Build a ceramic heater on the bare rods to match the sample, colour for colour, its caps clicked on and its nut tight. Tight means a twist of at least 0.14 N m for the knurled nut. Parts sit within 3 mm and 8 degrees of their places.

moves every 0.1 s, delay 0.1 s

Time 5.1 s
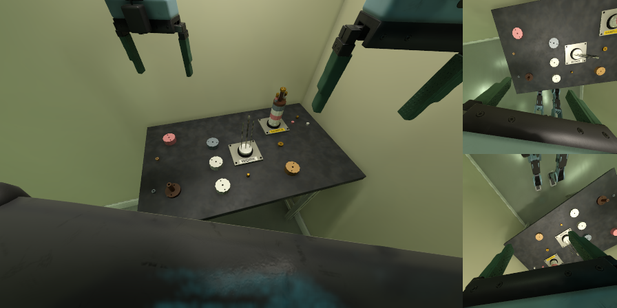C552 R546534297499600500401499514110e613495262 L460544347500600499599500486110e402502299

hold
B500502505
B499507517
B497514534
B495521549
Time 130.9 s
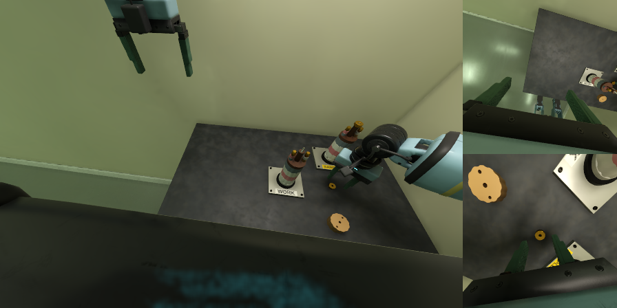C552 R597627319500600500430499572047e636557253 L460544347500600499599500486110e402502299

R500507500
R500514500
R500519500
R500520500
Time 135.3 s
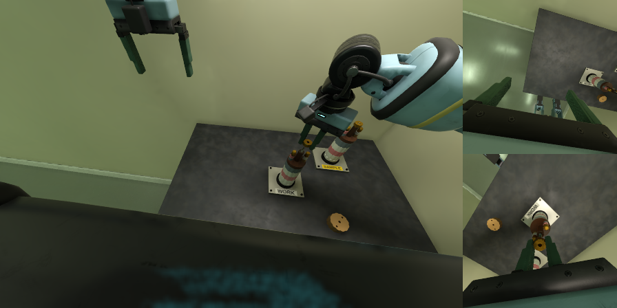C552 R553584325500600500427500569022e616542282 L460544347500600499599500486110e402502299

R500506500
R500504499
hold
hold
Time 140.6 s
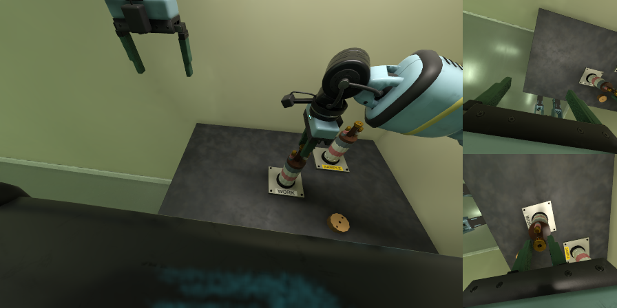C552 R553588325500600500507500600031e616543281 L460544347500600499599500486110e402502299

R500499500500445500500
R500499500500446500500
R500501500500446500500
R500500500500445501500
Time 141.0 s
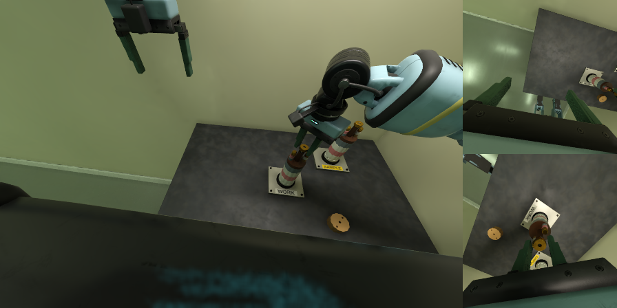C552 R553588325500600500424500565031e616544281 L460544347500600499599500486110e402502299

R500500500500445501500
R500500500500446500500e500498500
R500500500500446500500
R500500500500445500500
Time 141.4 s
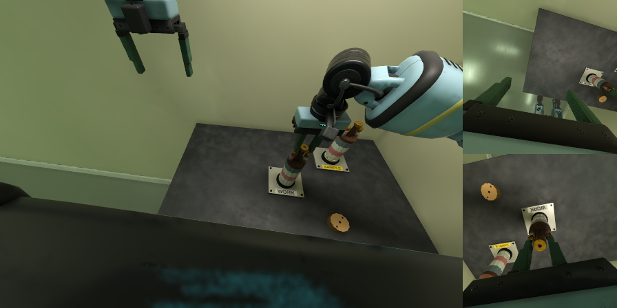C552 R553588325499600500401499489031e616544281 L460544347500600499599500486110e402502299

R500501500500445500500
R500500500500449500500
R500500500500468500500
R500500500500492500469
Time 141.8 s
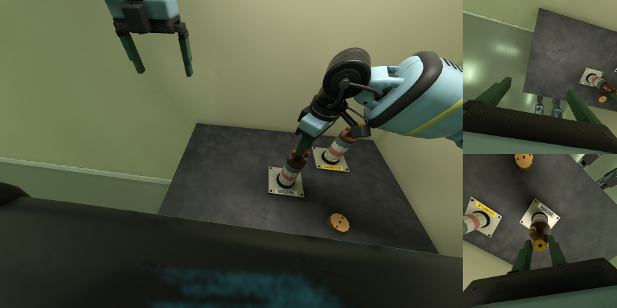C552 R553588325499600500430499429031e616544281 L460544347500600499599500486110e402502298

R500500500500521500500
R500500500500544500500e500496500
R500500500500553500500
R500500500500555499500
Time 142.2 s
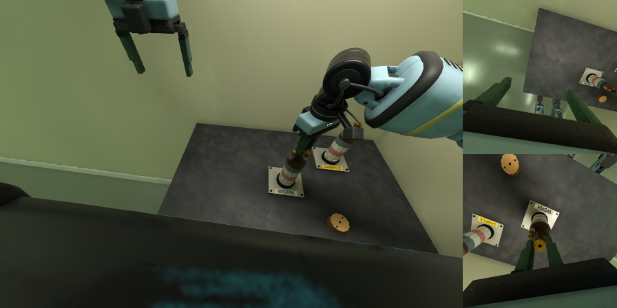C552 R553588325499600500404499473023e616544281 L460544347500600499599500486110e402502299

R500500500500555499500
R500500500500554500500
R500500500500555500500
R500500500500555500500e500496500
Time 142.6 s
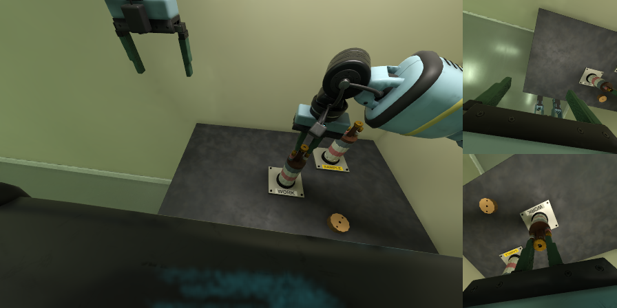C552 R553588325499600500415499553023e616544281 L460544347500600499599500486110e402502298

R500500500500555500500
R500500500500554500500
R500500500500554500500
R500500500500555500500
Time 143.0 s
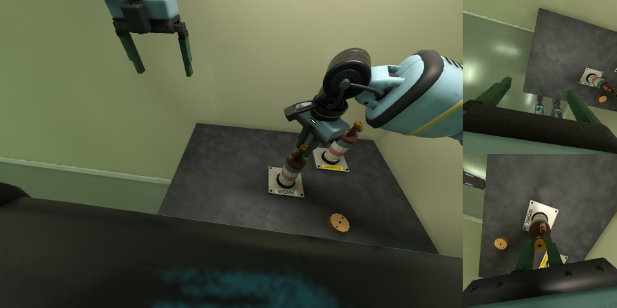C552 R553588324499600500471499596023e616543281 L460544347500600499599500486110e402502298

R499500500500555500500
R499500500500555500500e499496500
R499500500500554500500
R500500500499555500500
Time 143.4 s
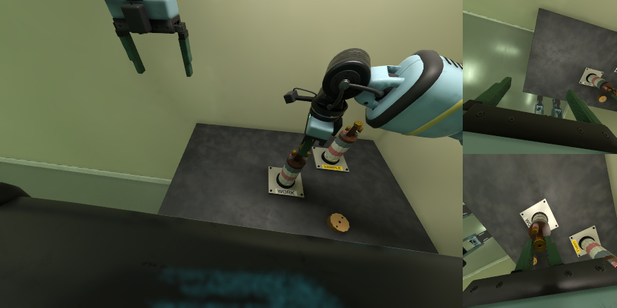C552 R553588325499600501551500586023e616543281 L460544347500600499599500486110e402502299

R500500500499555500500
R500500500500554500500
R500500500500555500500
R500500500500555500500e500496500
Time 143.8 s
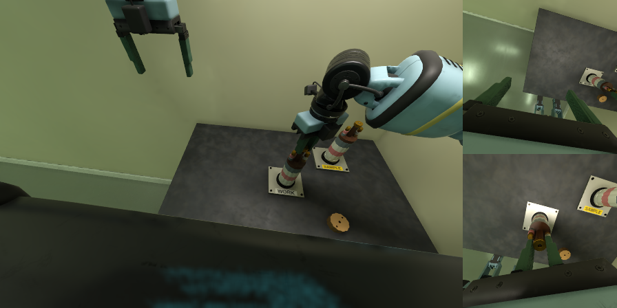C552 R553588325499600500599501512023e616543281 L460544347500600499599500486110e402502299

R500500501500554500500
R500500501500555500500
R500500501500555500500
R500500500500555500500
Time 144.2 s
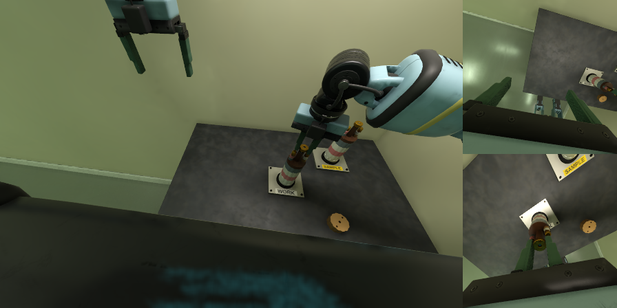C552 R553588325499600500582501443023e616542281 L460544347500600499599500486110e402502299

R500500500500554500500e500496500
R500500500500554500500
R500500500500554500500
R500500500500551500500
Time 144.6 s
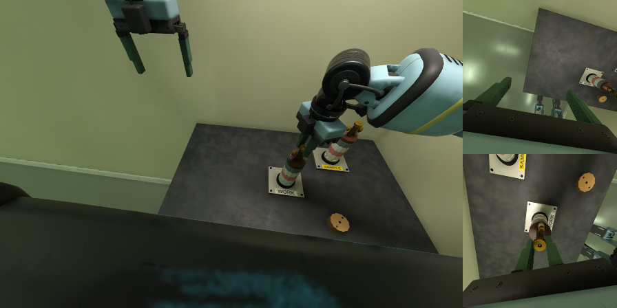C552 R553588325499600500504500400023e617541281 L460544347500600499599500486110e402502299

R500500500500532500500
R500500500500512500500
hold
hold
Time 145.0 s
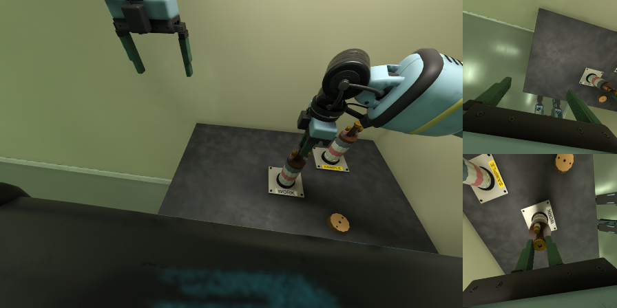C552 R553588325499600500476500403023e617541281 L460544347500600499599500486110e402502299

R500500500500477500510
R500500500500454500508
R500500500500445500500e500499500
R500500500500446500500
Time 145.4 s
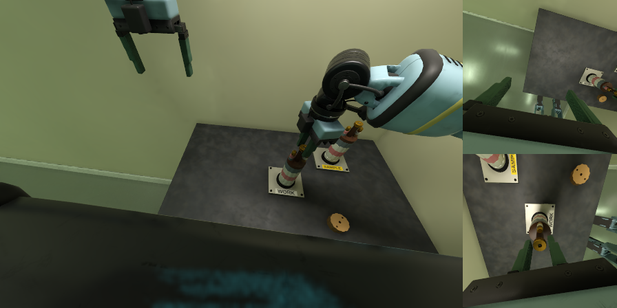C552 R553588325499600500529500404031e616541281 L460544347500600499599500486110e402502299

R500500500500446500500
R500500500500445500500
R500500500500445500500
R500500500500445500500
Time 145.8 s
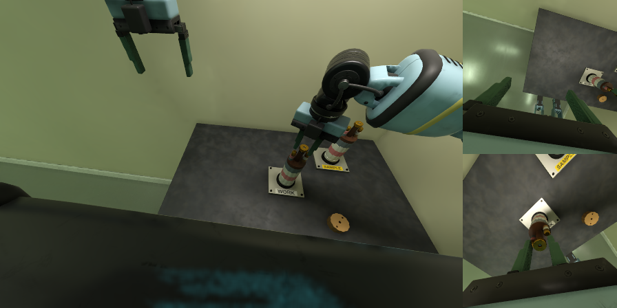C552 R553588324500600500590500456031e616542281 L460544347500600499599500486110e402502299

R500500500500445501500e500499500
R500500500500445501500
R500500501500446500500
R500500500501446500500
